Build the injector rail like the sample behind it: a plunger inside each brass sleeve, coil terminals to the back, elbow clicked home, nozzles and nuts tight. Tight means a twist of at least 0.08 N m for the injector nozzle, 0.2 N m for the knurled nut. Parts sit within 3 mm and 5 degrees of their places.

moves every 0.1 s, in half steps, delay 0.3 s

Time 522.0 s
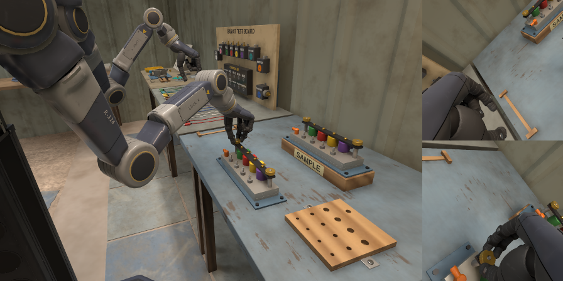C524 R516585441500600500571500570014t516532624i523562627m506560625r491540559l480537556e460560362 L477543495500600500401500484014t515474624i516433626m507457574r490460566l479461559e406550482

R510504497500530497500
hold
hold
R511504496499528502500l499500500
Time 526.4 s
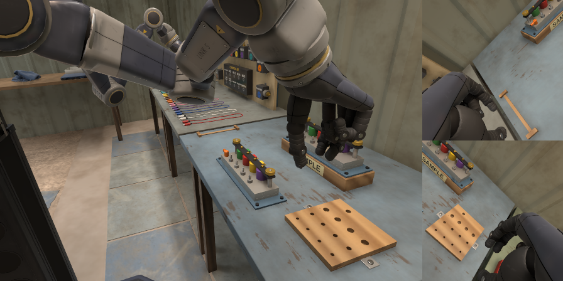C524 R536543331500600500587500549033t515523624i524570625m507571625r490540566l478539559e494525379 L478542495500600500401500484014t515474624i516433626m507457574r490460566l479461559e406550482

hold
hold
hold
hold
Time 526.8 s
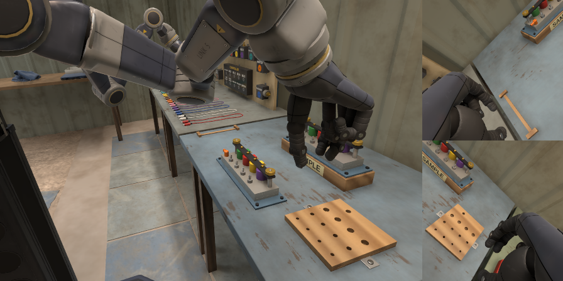C524 R536543331500600500587500549033t515523624i524570625m507571625r490540566l478539559e494525379 L478543495500600500401500484014t515474624i516433626m507457574r490460566l479461559e406550482

hold
hold
hold
hold
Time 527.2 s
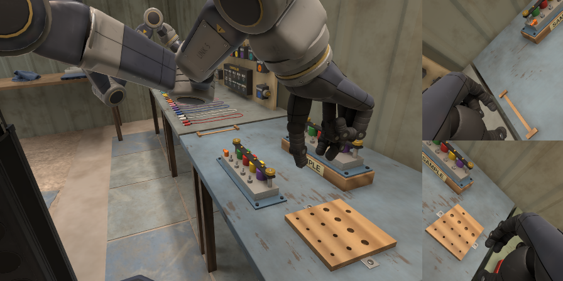C524 R536542331500600500587500549033t515523624i524570625m507571625r490540566l478539559e494525379 L478543495500600500401500484014t515474624i516433626m507457574r490460566l479461559e406550482

done
